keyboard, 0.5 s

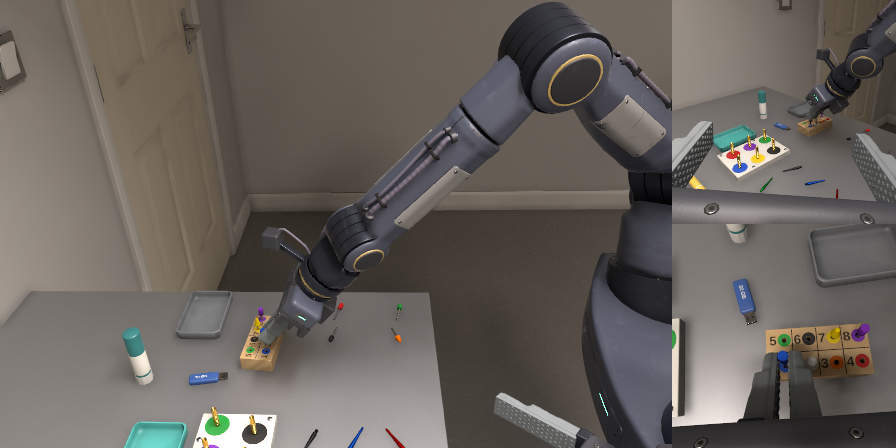R -126 580 634, -61 79 9, 13 -1 99, 7. L 99 418 309, -72 7 69, 70 12 71, 110. Camera 647, -2 53 85, 100 4 0

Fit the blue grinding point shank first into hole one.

R> f4 w1 x7
